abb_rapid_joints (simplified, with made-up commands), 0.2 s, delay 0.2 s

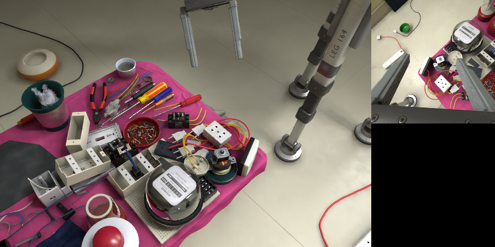R joints 40 82 14 85 53 35 55, 511 -93 584, 30 60 -74, 67 -69 -29, 80. Torso joints 242. Camera 890 249 1019, -40 -47 -79, -75 66 -1
MoveAbsJ [40.4,81.6,13.9,84.6,53.1,35.3,54.9], v10, fine, tool0;
g_MoveTo 80.0;
Set_torso [241.6];

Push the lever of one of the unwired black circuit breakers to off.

MoveAbsJ [46.9,84.2,17.8,81.5,60.0,38.3,58.7], v150, fine, tool0;
